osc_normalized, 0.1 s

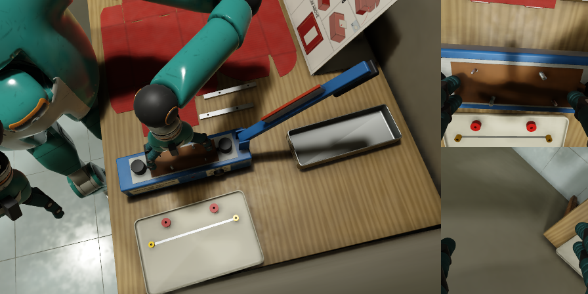R 391 -91 285, 20 -43 -88, -27 84 -48, 126, tips 0 -75 146, 12 74 147, -12 74 147. L 365 216 105, 1 0 -100, 36 93 0, 117, tips 0 68 146, 12 -66 147, -12 -67 147. Base. Camera 643 172 829, -30 17 -94, 58 81 -5

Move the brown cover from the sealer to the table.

[0.000, 0.000, 0.000, 0.000, 0.000, 0.000, -1.00, 0.000, 0.000, 0.000, 0.000, 0.000, 0.000, 0.000, 0.000, 0.000, 0.000, 0.000, -0.015, 0.000, 0.000, 0.000, -0.87, 0.000, 0.000, 0.000, 0.000, 0.000, 0.000, 0.000, 0.000, 0.000, 0.000, 0.000, 0.000]
